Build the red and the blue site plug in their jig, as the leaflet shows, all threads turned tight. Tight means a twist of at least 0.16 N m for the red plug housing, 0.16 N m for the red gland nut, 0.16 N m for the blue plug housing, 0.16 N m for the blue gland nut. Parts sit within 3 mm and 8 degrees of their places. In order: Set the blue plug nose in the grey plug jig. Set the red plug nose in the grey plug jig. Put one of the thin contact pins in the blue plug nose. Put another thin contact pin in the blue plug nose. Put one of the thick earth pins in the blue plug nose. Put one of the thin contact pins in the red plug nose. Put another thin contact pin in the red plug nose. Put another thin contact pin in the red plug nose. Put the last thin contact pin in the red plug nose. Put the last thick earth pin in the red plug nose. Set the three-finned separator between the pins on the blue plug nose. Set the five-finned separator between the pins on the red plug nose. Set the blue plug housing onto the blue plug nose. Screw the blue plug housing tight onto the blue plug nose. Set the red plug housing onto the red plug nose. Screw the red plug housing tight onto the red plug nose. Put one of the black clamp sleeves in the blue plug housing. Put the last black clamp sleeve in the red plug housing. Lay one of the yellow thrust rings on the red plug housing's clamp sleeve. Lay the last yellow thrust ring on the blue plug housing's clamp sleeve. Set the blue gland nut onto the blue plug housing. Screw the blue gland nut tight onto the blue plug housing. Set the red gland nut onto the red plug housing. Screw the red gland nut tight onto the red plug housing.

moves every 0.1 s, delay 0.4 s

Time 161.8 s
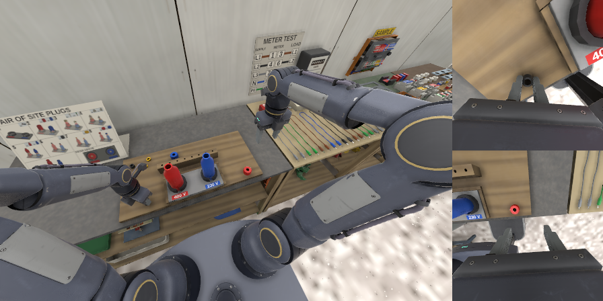C551 R539605351500600500594500534063e566529279 L414657308500600500594500465020e414535262

L501488499
L504475500500499500500
L512465500500498500500
L521462500500498500500
L530461501500498500500
L536462503500497500500
L540466505500497500500
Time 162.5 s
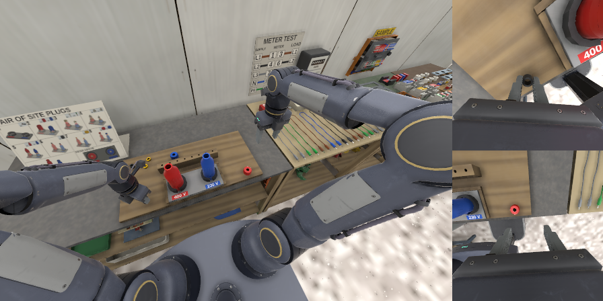C551 R540605351500600500594500534063e566529279 L416649308500600500594500467020e415532255

L542469508500497500500
L544470511500497499500
L545472513500497499500
L545474517500497500500
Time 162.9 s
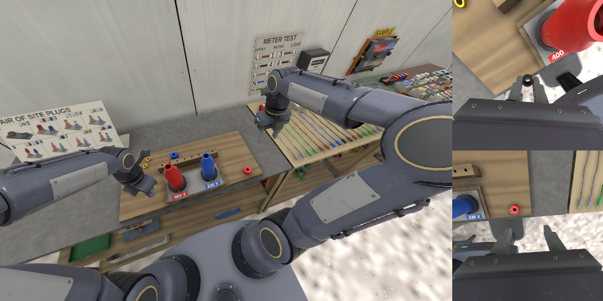C551 R539605351500600500594500534063e566529280 L430633310499600501596501470020e419529246

L545476520500497500500
L543478523500497499500
L541480525500497499500
L540481528
